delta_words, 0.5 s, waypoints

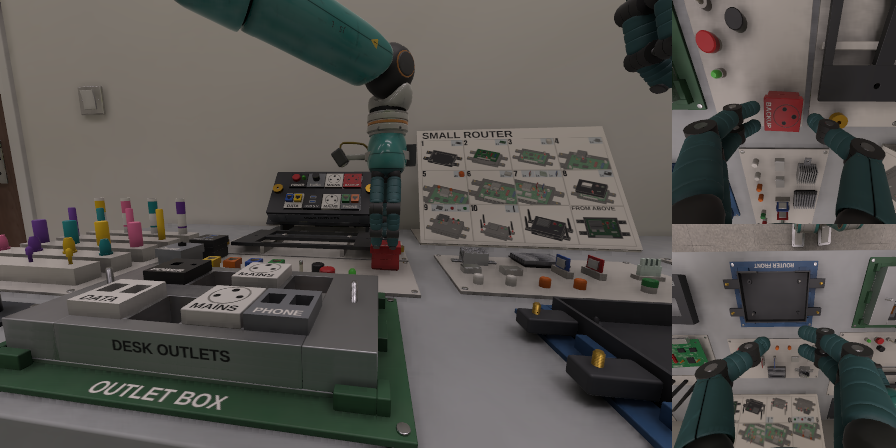R 264 -82 202, 0 100 0, -99 0 11, 30, tips 0 -24 146, 12 23 147, -12 23 147. L 77 80 421, 1 100 -1, 20 1 98, 52, tips 0 35 145, 12 -34 147, -12 -34 147. Base. Camera 134, 0 16 99, 100 0 0

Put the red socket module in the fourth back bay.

R right 0 tipaway 0 open 1t500500500i500500500m500500500 L down 12 tipaway 0 close 2t500498501i500502500m500502500 B500500500
